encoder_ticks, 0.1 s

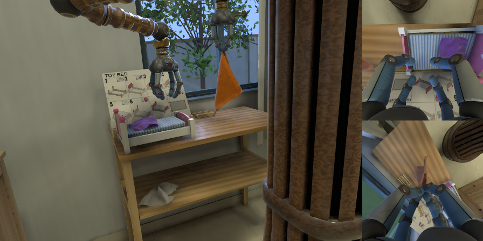R joints 42 96 -79 102 98 -99 -39, 674 -168 1157, 0 0 -100, -18 98 0, 0, tips 0 -5 176, 12 0 180, -1 12 178, -12 1 178. L joints 42 94 -102 108 89 -78 19, 648 162 966, 0 0 -100, -69 73 0, 61, tips 0 40 179, 40 0 179, 0 -40 179, -40 0 179. Torso joints 343. Base. Camera -446 514 1144, 90 -34 -26, -37 -92 -8
2524,3135,1146,3214,3159,920,1609,0,0,-5,176,12,0,180,-1,12,178,-12,1,178,2529,3113,889,3281,3063,1164,2268,61,0,40,179,40,0,179,0,-40,179,-40,0,179,343,0,0,2048

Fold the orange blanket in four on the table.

2523,3136,1146,3213,3159,920,1615,0,0,9,166,-19,0,158,0,-15,160,15,0,159,2529,3113,889,3281,3063,1164,2268,61,0,40,178,40,0,179,0,-40,179,-41,0,179,343,0,0,2048
